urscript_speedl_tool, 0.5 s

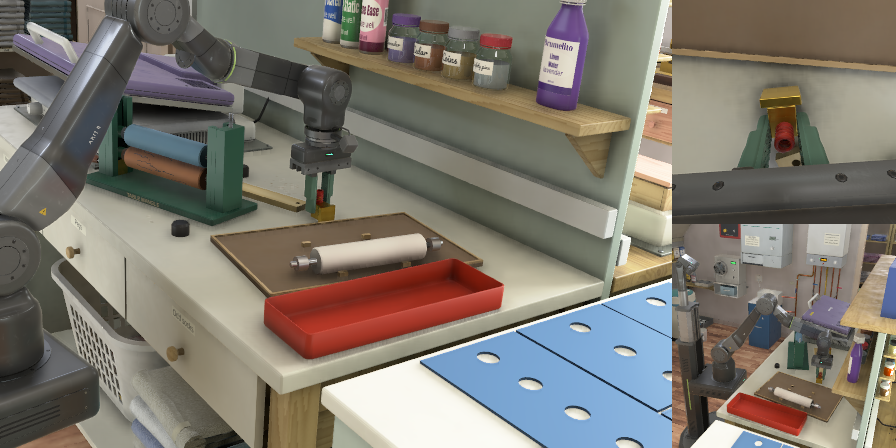R 6 546 1554, 0 100 0, -79 0 -62, 24. Camera 570, 3 35 94, 100 -7 0

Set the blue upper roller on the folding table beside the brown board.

speedl(in_tool([0.001, -0.001, -0.011, -0.01, 0.00, 0.00]), a=5)
rq_move(156)
